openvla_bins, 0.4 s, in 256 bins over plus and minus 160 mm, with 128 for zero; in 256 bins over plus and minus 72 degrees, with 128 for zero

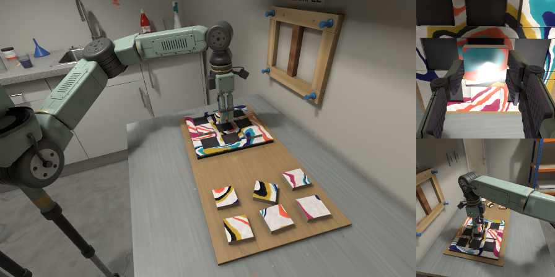R 54 -88 746, 8 80 60, 24 56 -79, 53. Base. Camera 459, -8 -80 -60

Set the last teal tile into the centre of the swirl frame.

129 137 135 128 128 128 93 128 128 128
